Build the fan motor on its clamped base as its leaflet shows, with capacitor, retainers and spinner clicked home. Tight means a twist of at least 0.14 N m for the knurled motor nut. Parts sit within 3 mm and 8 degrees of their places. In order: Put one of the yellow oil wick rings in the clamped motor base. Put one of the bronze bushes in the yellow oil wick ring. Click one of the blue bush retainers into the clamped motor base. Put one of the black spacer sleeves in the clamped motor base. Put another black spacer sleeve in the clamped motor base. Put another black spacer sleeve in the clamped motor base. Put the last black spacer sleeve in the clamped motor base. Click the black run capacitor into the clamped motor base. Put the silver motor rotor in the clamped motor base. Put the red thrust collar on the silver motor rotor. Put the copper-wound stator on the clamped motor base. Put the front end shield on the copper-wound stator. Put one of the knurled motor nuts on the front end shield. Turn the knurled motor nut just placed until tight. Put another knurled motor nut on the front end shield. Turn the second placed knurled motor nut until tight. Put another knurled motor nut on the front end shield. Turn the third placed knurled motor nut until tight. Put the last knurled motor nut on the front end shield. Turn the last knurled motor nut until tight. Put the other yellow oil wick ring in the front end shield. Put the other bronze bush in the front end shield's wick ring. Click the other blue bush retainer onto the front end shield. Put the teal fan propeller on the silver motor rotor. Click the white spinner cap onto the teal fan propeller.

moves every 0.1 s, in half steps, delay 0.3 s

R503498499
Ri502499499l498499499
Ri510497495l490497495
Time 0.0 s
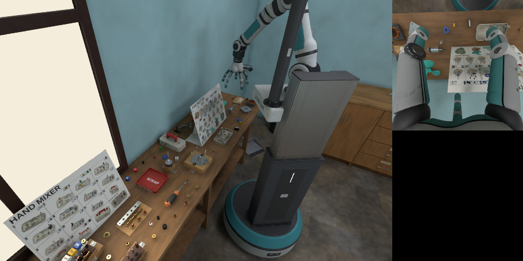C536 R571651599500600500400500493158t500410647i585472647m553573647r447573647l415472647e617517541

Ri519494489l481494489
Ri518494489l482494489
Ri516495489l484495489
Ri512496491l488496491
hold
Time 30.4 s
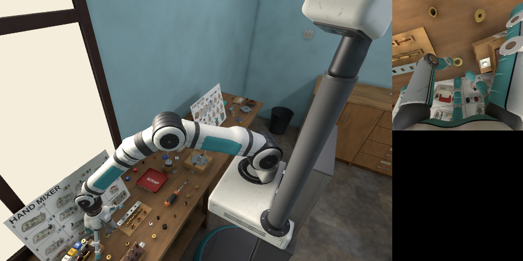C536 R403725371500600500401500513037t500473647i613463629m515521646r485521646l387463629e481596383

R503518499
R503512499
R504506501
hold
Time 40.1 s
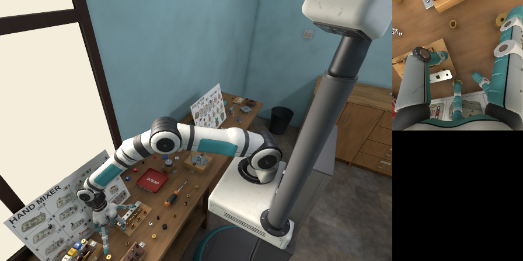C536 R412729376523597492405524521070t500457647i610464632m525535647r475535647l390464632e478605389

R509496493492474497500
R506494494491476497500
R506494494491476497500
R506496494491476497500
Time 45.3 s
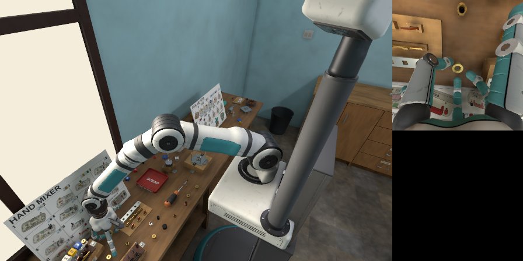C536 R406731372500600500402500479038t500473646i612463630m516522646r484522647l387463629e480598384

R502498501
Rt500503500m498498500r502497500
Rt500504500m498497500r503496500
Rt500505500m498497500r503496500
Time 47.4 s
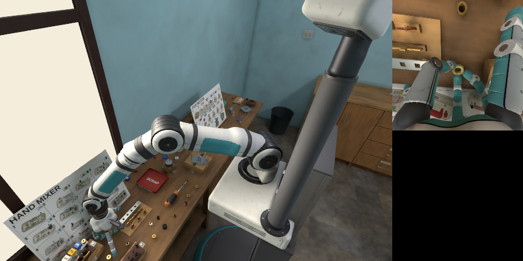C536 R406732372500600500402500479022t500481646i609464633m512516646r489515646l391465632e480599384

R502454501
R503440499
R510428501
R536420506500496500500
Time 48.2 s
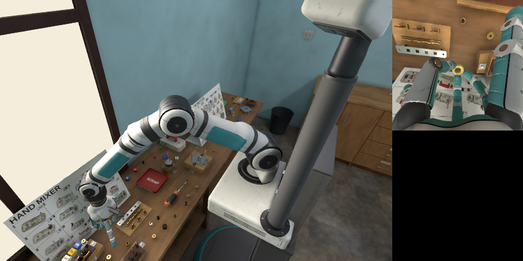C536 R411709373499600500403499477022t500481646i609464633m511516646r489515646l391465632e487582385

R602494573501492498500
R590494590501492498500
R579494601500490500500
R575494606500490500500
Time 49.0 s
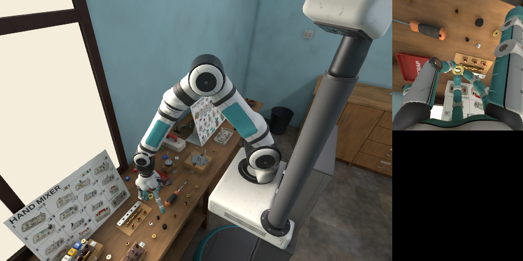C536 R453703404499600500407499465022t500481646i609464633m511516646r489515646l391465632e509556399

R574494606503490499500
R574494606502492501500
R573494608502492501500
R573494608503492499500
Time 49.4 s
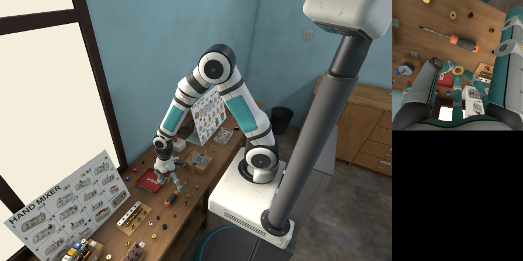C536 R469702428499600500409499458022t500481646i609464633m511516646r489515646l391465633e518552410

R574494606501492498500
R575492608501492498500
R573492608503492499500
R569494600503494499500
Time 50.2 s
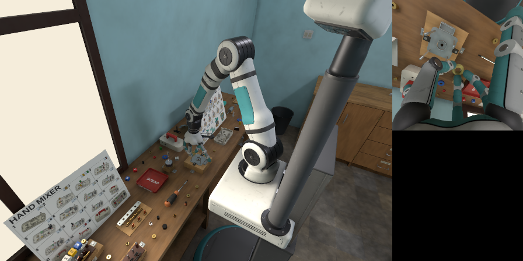C536 R501700473499600499415499447022t500482646i609464633m511516646r489515646l391465633e534550431

R506498508
hold
hold
hold
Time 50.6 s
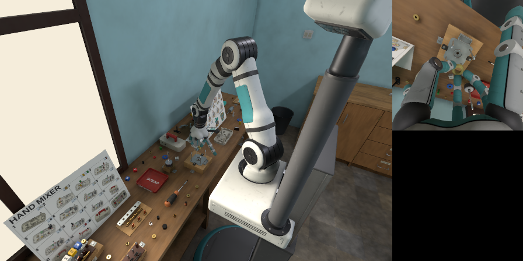C536 R507699483499600500416499446022t500482646i609464633m511516646r489515646l391465633e538551436

hold
hold
R500498500
hold
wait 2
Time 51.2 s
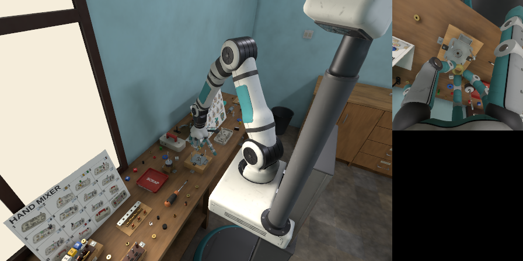C536 R507699483500600500416500446022t500482646i609464633m511516646r489515646l391465633e538551436

R503518499
R501538498
R501548498
R500552500
R502548501
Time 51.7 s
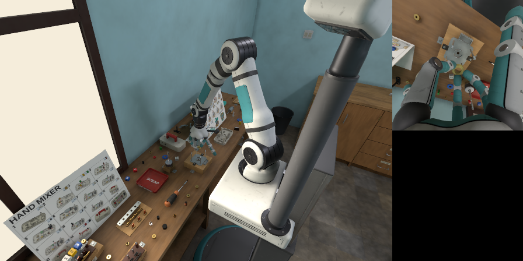C536 R507701483500600500416500446022t500482646i609464633m511516646r489515646l391465633e537552437

R503540499
R503532499
R503526499
R501514498
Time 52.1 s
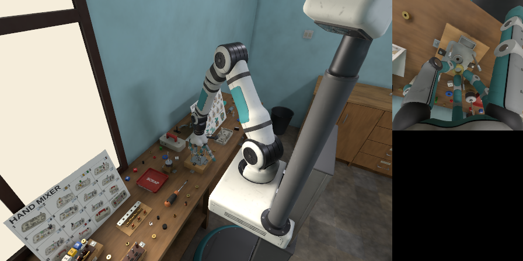C536 R507712483500600500416500446022t500482646i609464633m511516646r489515646l391465633e532559444

hold
hold
hold
R502500501
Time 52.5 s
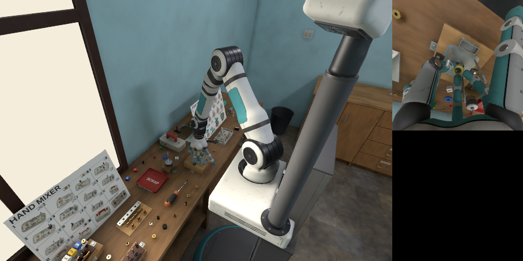C536 R507718483500600500416500446022t500482646i609464633m511516646r489515646l391465633e530563447

R502502501
R502506501
R502508501
R502506501
R501504498
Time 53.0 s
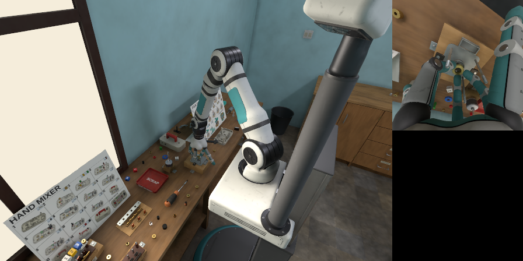C536 R507718483500600500416500446022t500482646i609464633m511516646r489515646l391465633e530563448

R499502497
hold
R501500498r501499500
R501500496
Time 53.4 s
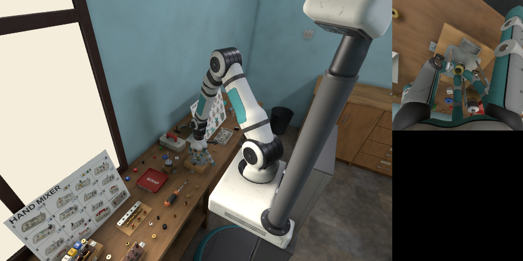C536 R507720483500600500416500446022t500481646i609464633m511516646r489515646l391465633e529564449

R503500497
R504500499
R504500501
R504500501
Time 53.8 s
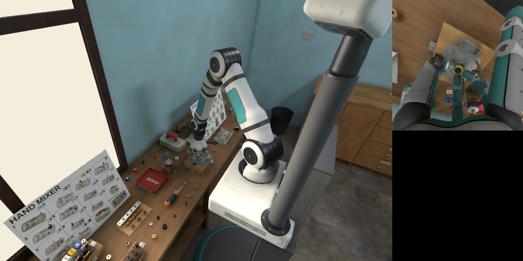C536 R507720483500600500416500446022t500481647i609464633m511516646r489514647l391465633e529564449

R501500503
R499500502
R498500499
hold
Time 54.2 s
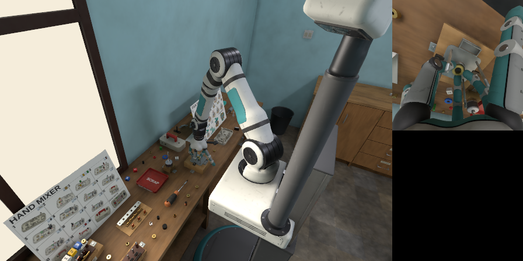C536 R507720483500600500416500446022t500481647i609464633m511516646r489515647l391465633e529564449

R501500498
R503500499
hold
hold
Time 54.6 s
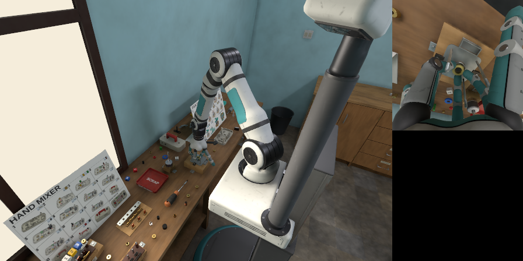C536 R507720483500600500416500446022t500481647i609464633m512516646r490515647l391465633e529564449

hold
Rt500502500m500499500r500499500
Rt500501500m500499500r501500500
Rt500499500m500501500r500501500
Rm500501500r499501500
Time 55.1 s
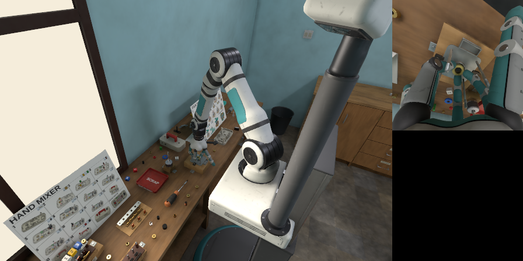C536 R507720483500600500416500446022t500481647i609464633m512516646r490515647l391465633e529564449

Rt500499499m501502500
Rt500498500r498502500
R503498499t500495500m503504500r497504500
Ri501500499m502502500r497504500l499500499
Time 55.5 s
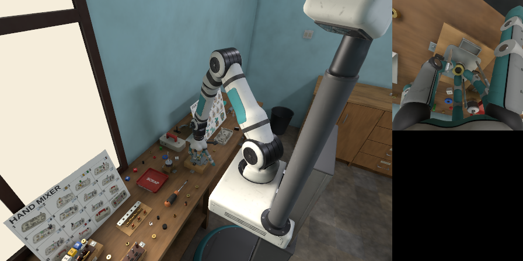C536 R507720483500600500416500446024t500480647i609464633m512517646r489515647l391465633e529564449

Ri502499498l498499498
Ri503499497l497499497
R501492498r499501500
R501482498i504499496
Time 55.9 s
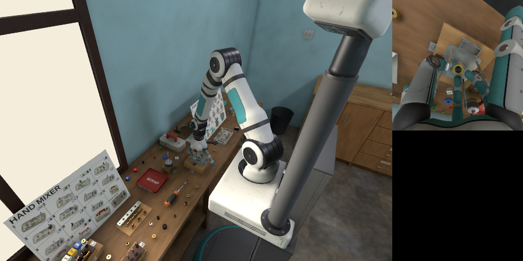C536 R507720483500600500416500446031t500476647i609464633m514520646r487518647l391465633e529564449

R503476499m500501500l496498496
R502474501
R502480501i503499497
Rl499500499
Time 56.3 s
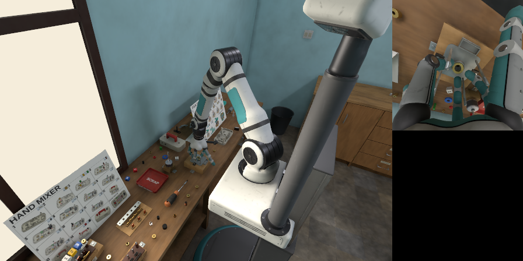C536 R507719483500600500416500446034t500475647i609464632m515520646r486520647l390465632e530563448

hold
Rl499500499
hold
R501490498
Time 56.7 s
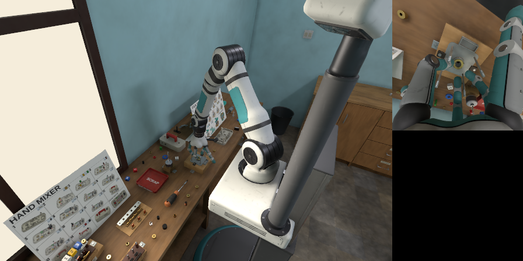C536 R507715483500600500416500446034t500475647i610464632m515520646r485520647l388463630e531561446

R501476498
R503466499
R502460501
R500458500t500497500m502503500r498503500
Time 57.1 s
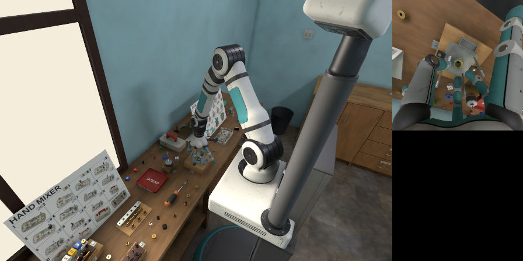C536 R507714483500600500416500446034t500475647i610464632m515520646r485520647l389464631e532560445

R498460499t500493500m504505500r496506500
R495464496t500493500m504506500r496506500
R488468492r497504500
R479478487
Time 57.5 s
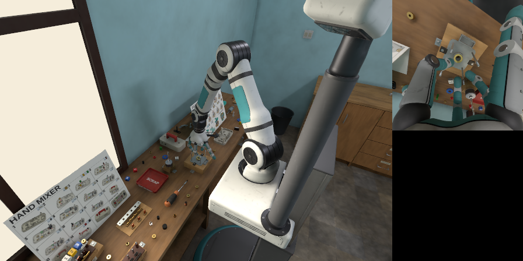C536 R507706483500600500416500446035t500474647i610464632m515521646r485521647l389464631e535555440

R472494484i504499496
R468510483
R468520483
R477516488
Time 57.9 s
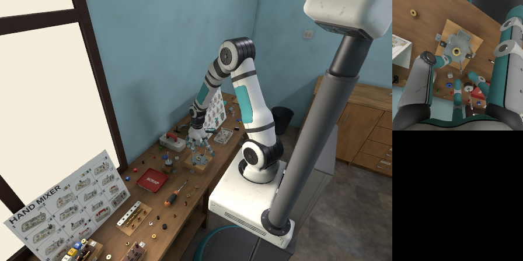C536 R504700481500600500416500446049t500467647i610464632m519526646r481526647l389464631e536552435

R491506495
R501500498
hold
hold
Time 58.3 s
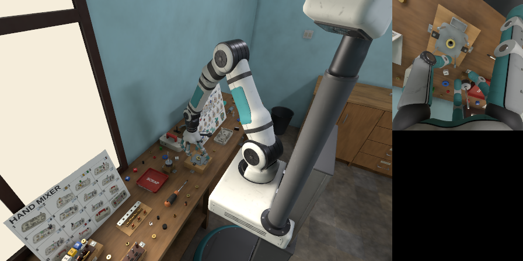C536 R497703478500600500416500446049t500467647i610464631m519527646r481527647l389464631e531554436

R502514501
R502528501
R502534501
R503534499
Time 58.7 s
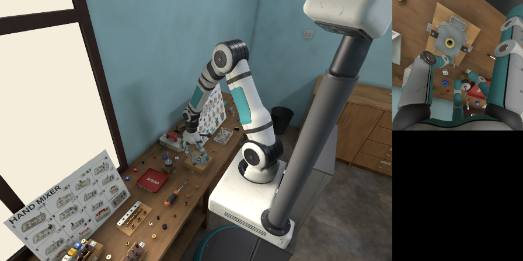C536 R497703478500600500416500446049t500467647i610464631m519527646r481527647l389464631e531554436

R503534499
R501530498
R500520500
R503510499
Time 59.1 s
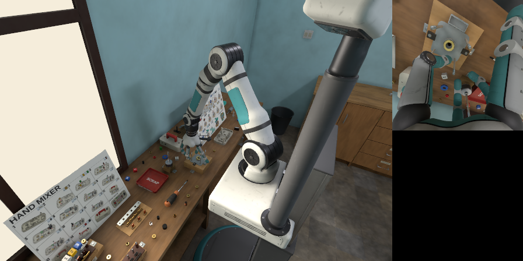C536 R497710478500600500416500446049t500467647i610464631m519527646r481527647l389464631e528558440

R503504499
R503504499
R502504501
R502504501
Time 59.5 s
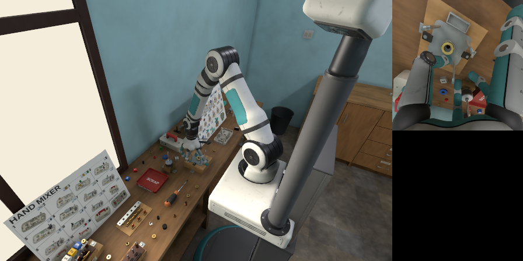C536 R496716478500600500416500446049t500467647i610464631m519527646r481527647l389464631e525561443

R503504499
R503504499
R501506498
R500506500
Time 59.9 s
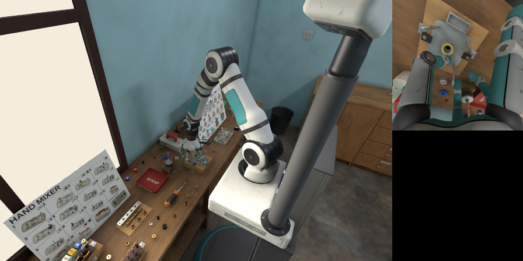C536 R497717478500600500416500446049t500467647i610464631m519527646r481527647l389464631e525562443

R502502501
R506498500
hold
R504500499
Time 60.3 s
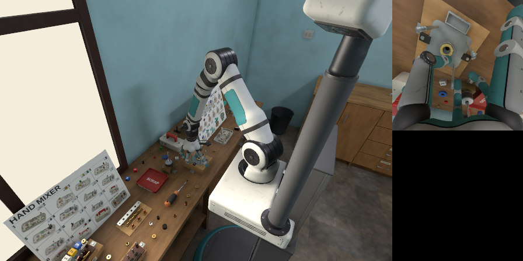C536 R496718478500600500416500446049t500467647i610464631m519527646r481527647l389464631e524563444

R504500499
R506500500t500499500
R505500498
Rt500498500
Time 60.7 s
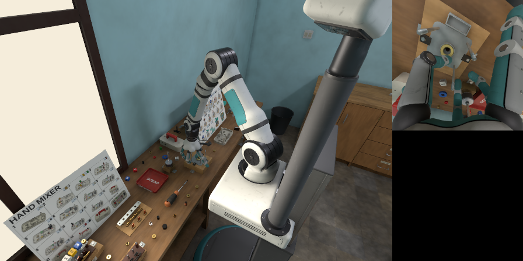C536 R497718478500600500416500446049t500468647i610464631m519527646r481527647l389464631e525563444

R501502496t500497501
R501502496
R504502495t500497501
R504502495
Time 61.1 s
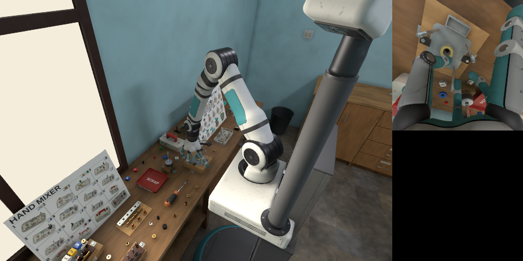C536 R498718478500600500416500446049t500468646i610464631m519527646r481527647l389464631e525563444

R504502493
R506504494t500496501
R503504499t500496502
R501504503498500499500t500495502
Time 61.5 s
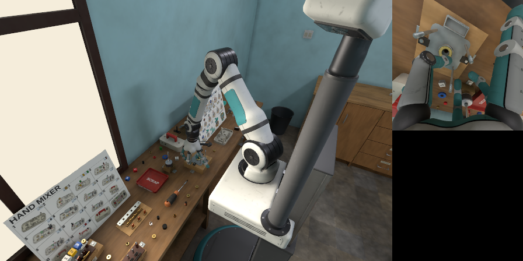C536 R498719477500600501416500446049t500468646i610464631m519527646r481527647l389464631e524563444

hold
R499504504t500494502
R498504506t500493503
R500504506
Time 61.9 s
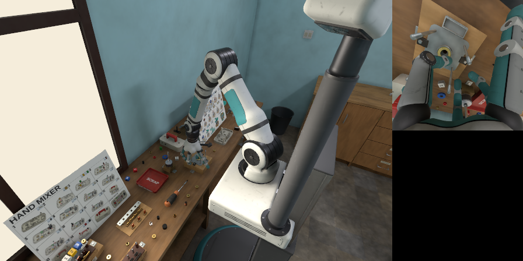C536 R498719476500600500416500446048t500469646i611464631m519527646r481527647l389464631e524563444

R502504505t500492503
R502504505
R504504506t500490503
R504504508
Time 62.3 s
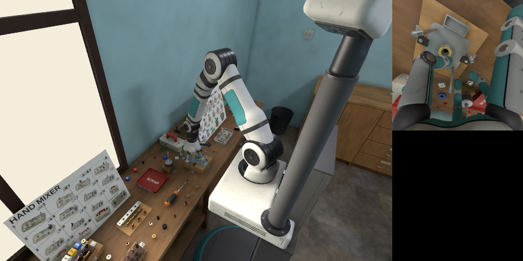C536 R497719477501600500416501446048t500470646i611464631m519527646r481527647l388464630e524564445

Rt500488504
R504502508t500487504
R506502506t500486504
R506500506t500485504
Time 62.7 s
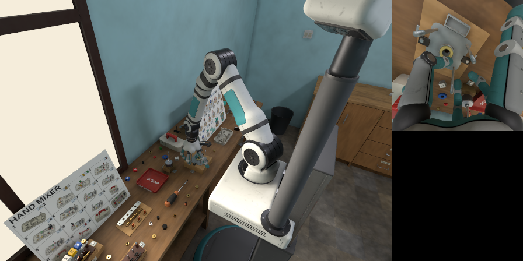C536 R497719478501600500416500446047t500471645i611464631m519527646r481527647l388464630e524564445

R507490504t500484505
R507478504t500484505
R506472502t500486504
R502468501t500504499
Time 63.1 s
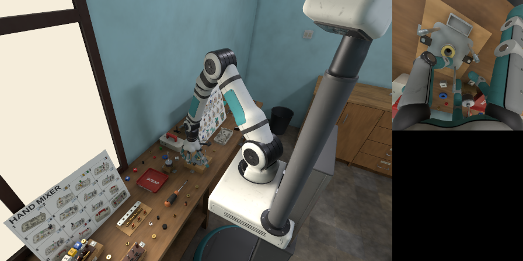C536 R497719479500600500416500446047t500471645i611464631m519527646r481527647l388464630e524564445

R503468499t500510497
R502468501t500510497
R500468500
R501470498
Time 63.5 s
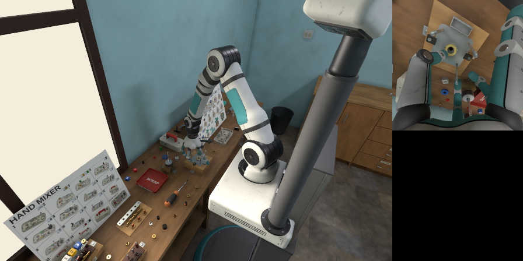C536 R498714479500600500416500446057t500457650i611464631m519527646r481527647l388464630e527560443

R502480501
hold
hold
hold
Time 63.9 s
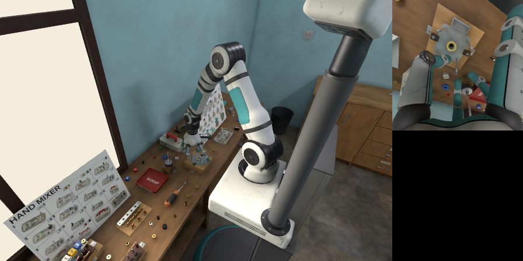C536 R498707479500600500416500446050t500466647i611464631m519527646r481527647l388464630e530556439

R503484499t500502500i502499498m500499500r501498500l499500499
R503468499t500505500m498496500r503496500
R506456500t500505500r503496500
R516454503t500506500m497496500r503496500l498499498
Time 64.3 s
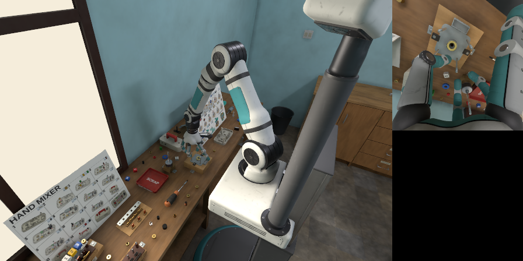C536 R498706479500600500416500446050t500466647i611464631m519527646r481527647l388464630e530556438

R533472514m497496500r502497500
R548498521t500503499i501500499m499499499r501498499l499499498
R537534517t500503499i499500500m499498499r502498499l501500500
R518562508t500501500i502500498m500501500r500499500l499500499
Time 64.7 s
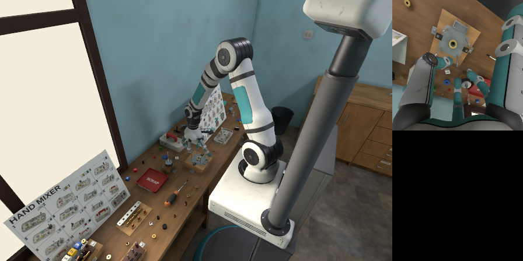C536 R499698480500600500416500446040t500472647i611464631m517523646r484523647l389464631e535551433

R506566502t500501500i502500498m499499500r501499500l498500498
R503552499i502499498l498499498
R503540499t500501500i501499499l499500499
R503530499t500499501i504498496m500499501r500500501l496499496
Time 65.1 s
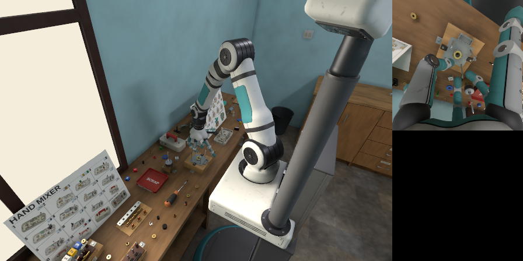C536 R507704483500600500416500446034t500476646i609465633m516521646r485520646l392465633e535554439

R503516499i504499496m500500501l494498494
Rt500499500
Ri504499496l494498494
Ri502499498l496499496
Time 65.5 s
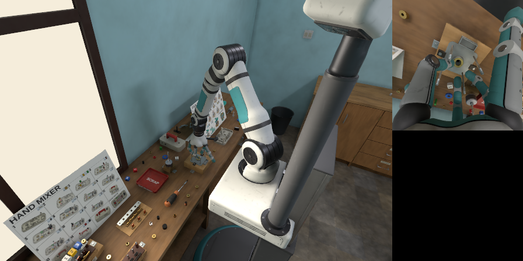C536 R507714483500600500416500446033t500476647i609464633m515520646r486520646l393465634e531560445

hold
R500484500i503499498l496499496
R502470501i504499496
R503462499l496498496
R503460499t500499500m501501500r499501500
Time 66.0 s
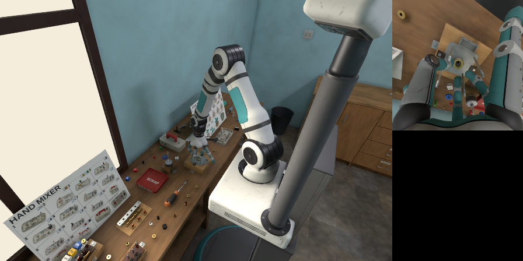C536 R507715483500600500416500446034t500475647i609464633m515520647r486520647l391465632e531561446

R499460497t500495500m503504500r497504500
R497462497t500492500m504506500r495507500
R492466493
R484470490
